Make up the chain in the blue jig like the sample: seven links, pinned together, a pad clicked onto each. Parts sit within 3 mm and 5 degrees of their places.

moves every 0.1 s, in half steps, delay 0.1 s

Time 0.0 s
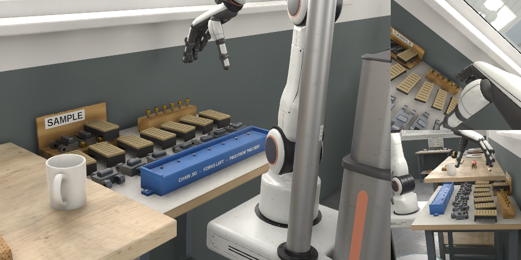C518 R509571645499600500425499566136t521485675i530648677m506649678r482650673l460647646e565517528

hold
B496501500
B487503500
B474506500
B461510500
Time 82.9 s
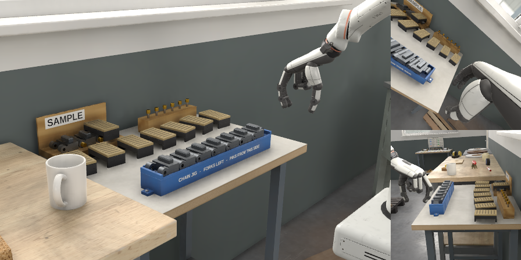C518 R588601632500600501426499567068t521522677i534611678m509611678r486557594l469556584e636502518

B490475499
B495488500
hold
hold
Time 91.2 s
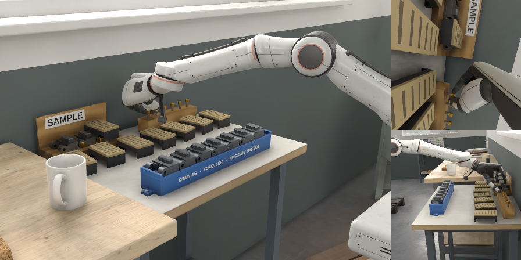C518 R461614646519557580403500524000t522550676i523580678m509562593r486558582l469558574e573548547

Ri501490497m500502498
hold
Rr500502499
R504486499
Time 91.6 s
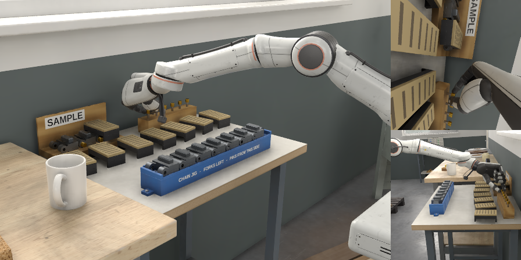C518 R461614646519557580403500524001t522550676i523581678m509564589r486560580l469559572e573548547

R504462499
R511436494499504506500
R526420485495512513500
R544432475493520521500
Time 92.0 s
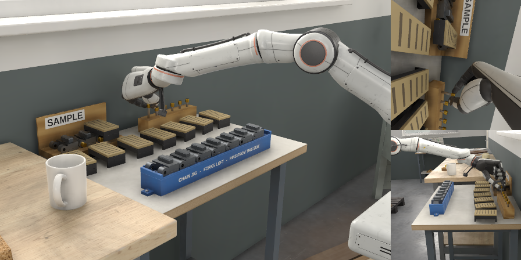C518 R463605645519559579403497526001t522550676i523581678m509564589r486561579l469559572e577542545

R563466467492526529500
R574492463488530534500
R583500457487536538500
R593502449484542544500
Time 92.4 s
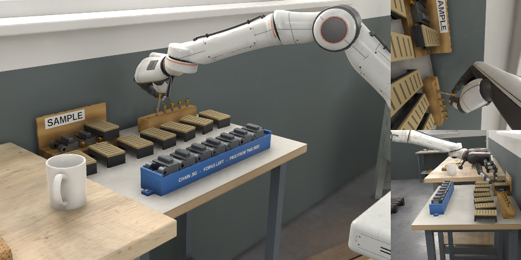C518 R474598638519567572411480541001t522550676i523580678m509564589r486561579l469559572e585530541

R600506444484544546500
R604504445484544546500
R604506445484544546500
R604506445484546546500
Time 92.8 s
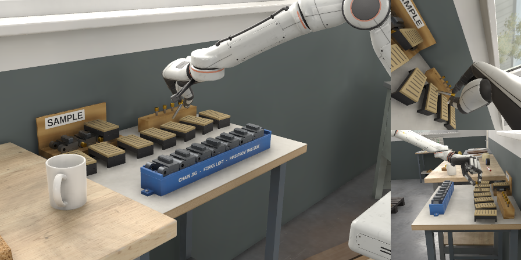C518 R494600626512580559439459568001t522550676i523580678m509564589r486561579l469559572e598517533

R604508447484546546500
R604508447482544545500
R605508443482544545500
R605508443482544545500
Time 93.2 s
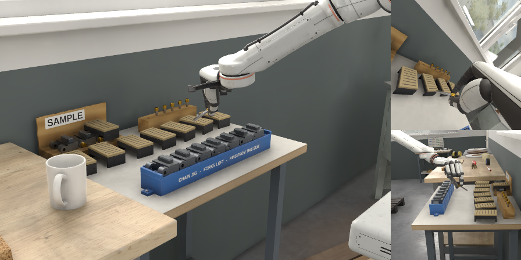C518 R515602613497588548481453586001t522550676i523580678m509564589r486561579l469559572e613508525

R605510443482546545500
R607510444482546545500
R605510443482544543500
R605510443482544545500
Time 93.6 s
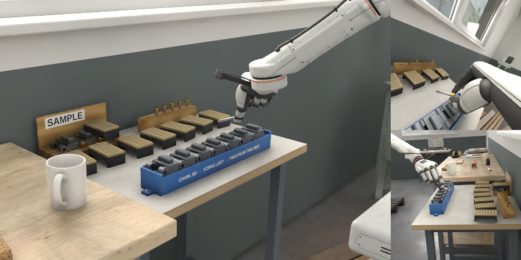C518 R536604600478589541525465590001t522550676i523580678m509564589r486561579l469559572e629503518

R602514445484542546500
R600518444484542544500
R572532461484532533500
R542550479489522522500
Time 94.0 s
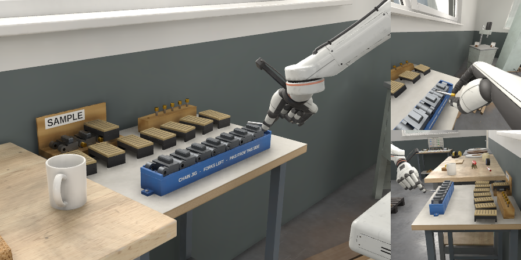C518 R557606588460581542560489579001t522550676i523580678m509564589r486561579l469559572e649502513

R513556497492512508500
R499550506496504501500
R497530505
hold
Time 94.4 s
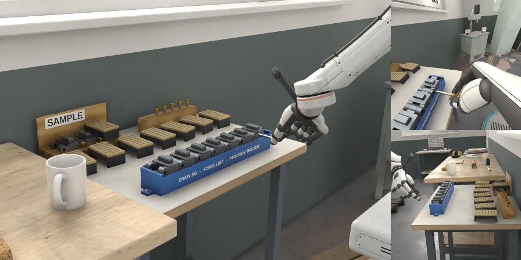C518 R561617586455579542569500573001t522550676i523580678m509564589r486561579l469559572e646502513

hold
R499500504500498500500
R496502507500496500500
R494502507
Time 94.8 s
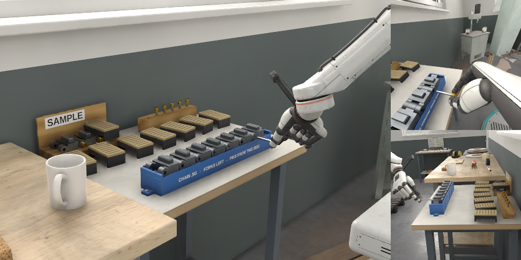C518 R561619586455579542568500573001t522550676i523580678m509564589r486561579l469559572e644502514

R494498507
R492498510
R490498510
R492498507
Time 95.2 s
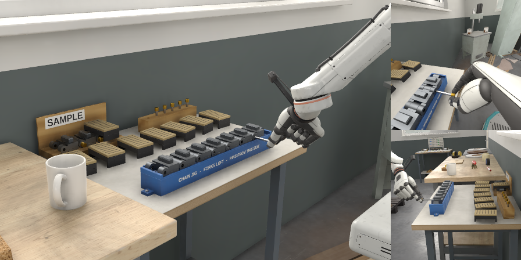C518 R559619588455579541568500574001t522550676i523580678m509564589r486561579l469559572e642502515

hold
hold
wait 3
R500500500
hold
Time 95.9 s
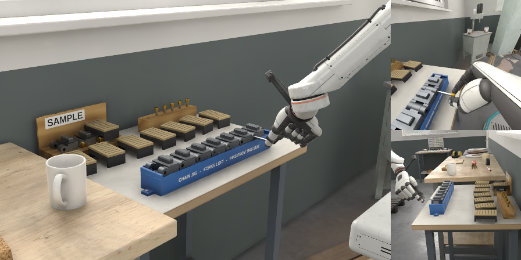C518 R558619589455579541567500574001t522550676i523580678m509564589r486561579l469559572e641502515

R500500502
hold
hold
R492500508
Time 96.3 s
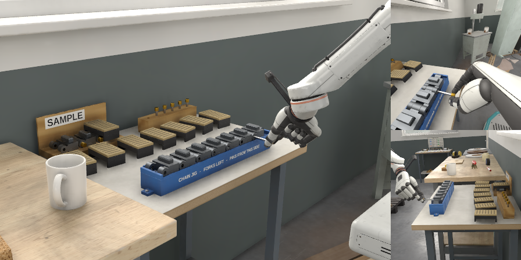C518 R558619589455579541567500574001t522550676i523580678m509564589r486561579l469559572e641502515

R482500518
R474498523
R474498523
R477498521
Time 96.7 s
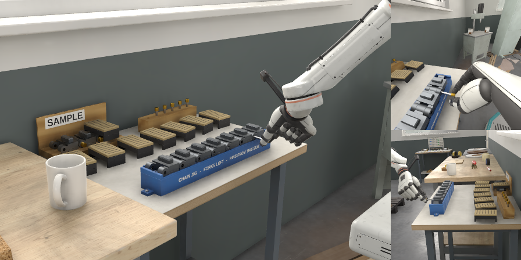C518 R554619592455579541567500574001t522550676i523580678m509564589r486561579l469559572e637502516

R481500520
R487498511
hold
hold
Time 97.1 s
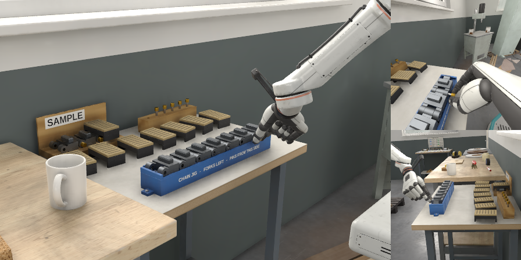C518 R550619596455579541568500574001t522550676i523580678m509564589r486561579l469559572e633503518

hold
Rt501504499i501495499
Rt500501500i500500501
Rt500499500i500501500
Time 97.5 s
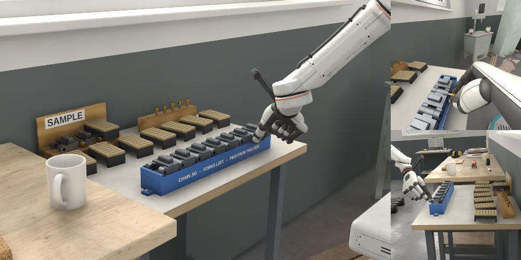C518 R550619596455579541568500574001t522550676i523580678m509564589r486561579l469559572e632503518

Rt500499500i500502500
Rt500498499i500503499
Rt500498500i499504500
Rt500491500i498512500m500497504r500498505l501498504
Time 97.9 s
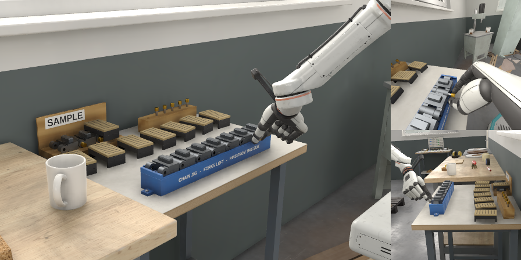C518 R550619596455579541568500574004t521548676i523582678m509564589r486561579l469559572e632503518

Rt500485501i498519500m500499505l500498504
Rt500478500i499525499m499499510r500496506l501497505
Rt501481500i500514500r500498507l501498507
Rt501486499i500503500m500500508r500499506
